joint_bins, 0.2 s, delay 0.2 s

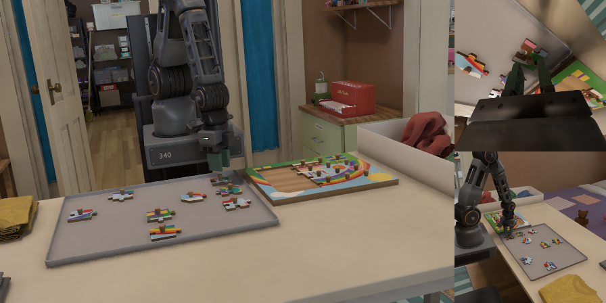R joints -19 19 142 1 18 151, 338 91 56, 0 1 -100, -74 68 1, 27. Torso joints 485. Base. Camera 1554 -85 424, -95 16 -26, 19 98 -9

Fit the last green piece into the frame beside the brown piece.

128 128 128 128 128 128 73 128 128 128 128
